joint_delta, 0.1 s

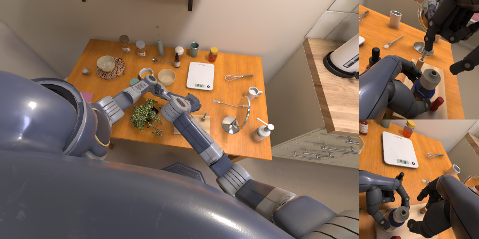R joints -47 24 -17 77 -30 -89 82, 413 120 156, 6 9 -99, 94 -34 3, 26, tips 15 19 124, 15 75 126, 6 43 74, -10 40 65, -22 39 60. L joints 42 39 -71 34 108 -82 -54, 414 141 74, -60 -57 -56, -69 73 0, 37, tips 15 -19 124, 24 -71 125, 6 -71 125, -10 -43 56, -22 -42 50. Torso joints 695. Base. Head 22 66. Camera 89 25 783, 38 15 -91, 38 -93 0

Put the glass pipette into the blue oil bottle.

R532404511594457566584501t500500500i500501500m500500499r500500501l500500500 L500500500500500500501485t504462487i498518495m499518493r500501500l500500500 B500500500 E500500
